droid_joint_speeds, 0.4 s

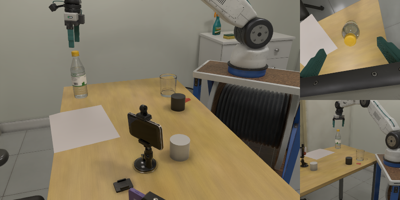R joints 55 47 57 0 71 0, 684 -677 258, 5 -7 -100, -82 -57 0, 110. Camera 1437 140 470, -78 -46 -42, -50 86 -1

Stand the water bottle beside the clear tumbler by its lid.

[0.00, 0.05, 0.08, 0.00, -0.12, 0.00, 0.00]
